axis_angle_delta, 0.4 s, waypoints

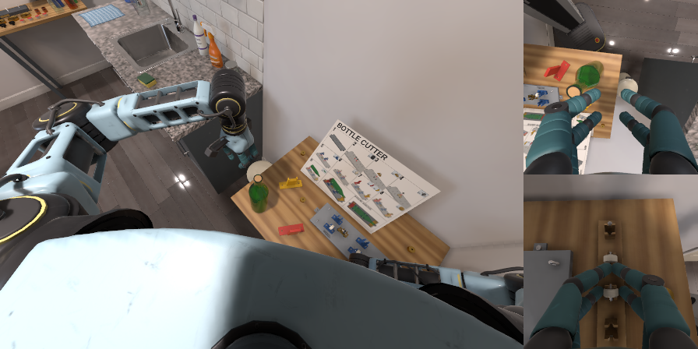R 90 -366 35, -31 -43 -85, -80 59 -1, 0, tips 19 -5 132, 19 9 132, -19 19 131, -19 -18 131. L 377 138 354, 1 1 -100, 51 86 1, 26, tips 18 21 131, 19 -21 131, -19 -21 131, -19 20 131. Base. Camera 114 13 803, 44 10 -89, 22 -98 0

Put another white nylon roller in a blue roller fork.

right position: 0.0 0.0 0.8; thumb: 0.0 0.5 -0.2; index: 0.0 -0.6 -0.3; middle: 0.0 -0.6 -0.1; ring: 0.0 0.7 -0.2
left position: 0.0 0.0 0.0; thumb: 0.0 0.0 0.0; index: 0.0 0.0 0.0; middle: 0.0 -0.1 0.0; ring: 0.0 0.0 0.0
base: 0.0 0.0 0.0
